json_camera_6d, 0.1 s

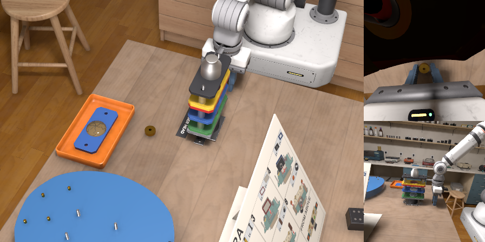R 106 -95 1385, -1 65 76, -93 -28 22, 31. Camera 1011, 2 -64 -76
{"arm": {"position": [0.106, -0.095, 1.385], "rotation": [-0.360, 0.706, -0.610, -0.933, -0.282, 0.224], "gripper": 0.031}}

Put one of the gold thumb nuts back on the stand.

{"arm": {"position": [0.106, -0.096, 1.385], "rotation": [-0.360, 0.706, -0.610, -0.933, -0.282, 0.224], "gripper": 0.000}}
